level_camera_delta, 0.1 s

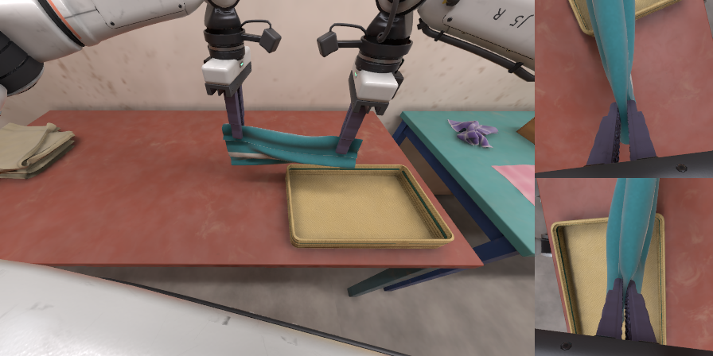R 174 270 321, 0 100 0, 23 0 97, 5. L -73 271 382, 0 100 0, -23 0 -97, 11. Base. Head 12 50. Camera 1288, 0 77 64, 100 0 0

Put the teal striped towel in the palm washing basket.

R522501500500498500495 L521501494500498500495 B500500500 E499500
